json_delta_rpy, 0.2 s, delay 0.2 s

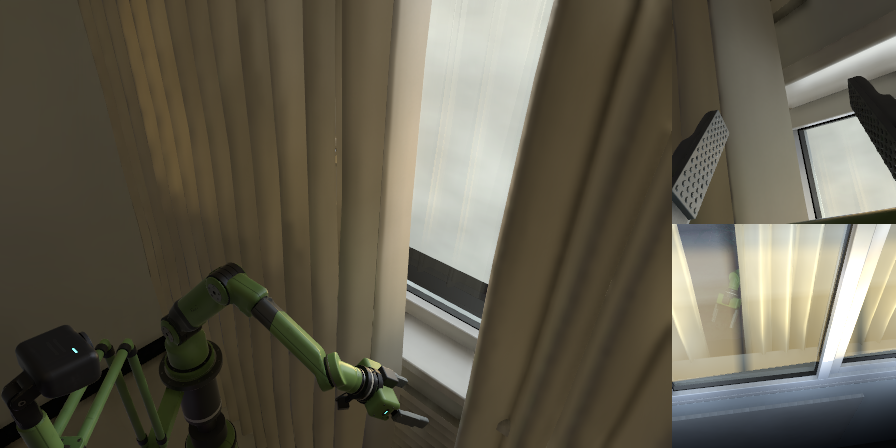R 555 -247 1089, 73 20 -65, -26 96 0, 91. Camera 383 -830 1892, 2 85 -52, 100 -2 0

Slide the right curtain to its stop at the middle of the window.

{"arm": {"position": {"x": 32.8, "y": -5.9, "z": -17.2}, "rotation": {"roll": 0.3, "pitch": -0.6, "yaw": -1.6}}}
